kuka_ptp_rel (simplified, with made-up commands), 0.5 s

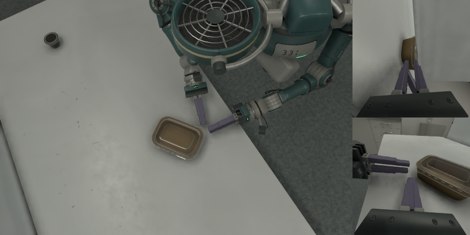R joints 92 122 -146 139 -66 -21 -61, 277 -293 24, 91 16 -38, 17 -98 0, 0. L joints 24 -9 -60 81 -140 20 67, 314 -264 41, 34 -93 -14, 5 -13 99, 14. Torso joints 395. Camera 671 -319 1032, -38 -7 -92, 2 100 -8

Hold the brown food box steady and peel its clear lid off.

R: PTP_REL {A1 0.04, A2 -0.03, A3 -0.06, A4 0.02, A5 0.06, A6 -0.05, A7 -0.07}
L: PTP_REL {A1 1.92, A2 -4.21, A3 -0.35, A4 -6.89, A5 0.66, A6 -2.45, A7 -1.11}
